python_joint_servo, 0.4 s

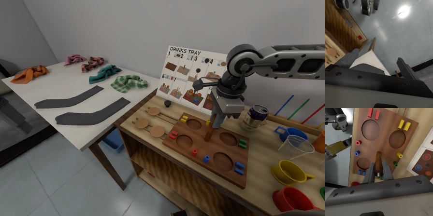R joints 120 66 -117 126 -80 84 -18, 348 -257 141, 0 0 -100, 97 -26 0, 21. L joints 135 70 -113 118 -68 100 -133, 345 300 244, 0 0 -100, 0 100 0, 110. Torso joints 342. Base. Head -13 41. Camera 122 -19 443, 73 -16 -66, -22 -98 0
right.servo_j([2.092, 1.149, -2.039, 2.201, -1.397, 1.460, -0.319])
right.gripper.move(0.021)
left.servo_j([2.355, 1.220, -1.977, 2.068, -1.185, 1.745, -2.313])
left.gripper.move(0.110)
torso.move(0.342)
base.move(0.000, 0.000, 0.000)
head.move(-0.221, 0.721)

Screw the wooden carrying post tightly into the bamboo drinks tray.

right.servo_j([2.128, 1.140, -2.079, 2.201, -1.388, 1.447, 0.527])
right.gripper.move(0.000)
left.servo_j([2.356, 1.219, -1.976, 2.067, -1.184, 1.746, -2.313])
